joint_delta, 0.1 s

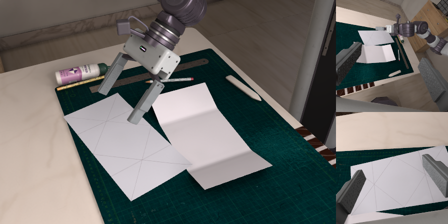R joints 20 47 -18 100 -44 -69 -80, 581 -445 107, 59 -39 -71, -55 -83 0, 104. L joints 62 41 -39 116 -62 11 -83, 492 10 388, 12 -91 -40, -92 -25 30, 104. Torso joints 742. Camera 1102 -154 583, -71 -26 -65, -33 94 -1

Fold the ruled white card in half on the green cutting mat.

R505520427476597528472500
